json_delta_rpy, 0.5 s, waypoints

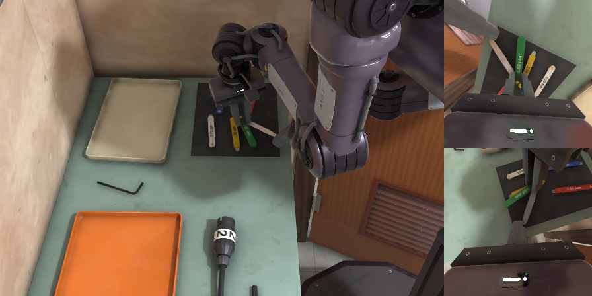R 323 147 38, 39 42 -82, 73 -68 0, 0. L 416 189 47, -2 -11 -99, 18 98 -11, 13. Base. Camera -348 613 895, 61 -30 -73, -46 -89 -3

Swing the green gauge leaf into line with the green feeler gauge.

{"right": {"position": {"x": 19.9, "y": -22.6, "z": -1.6}, "rotation": {"roll": -0.1, "pitch": -0.1, "yaw": 0.0}}, "left": {"position": {"x": 9.6, "y": 9.4, "z": 0.1}, "rotation": {"roll": -0.4, "pitch": 0.1, "yaw": -64.5}, "grip": 0.09}, "base": {"forward": 0.2, "left": 0.0, "turn_left": 0.0}}
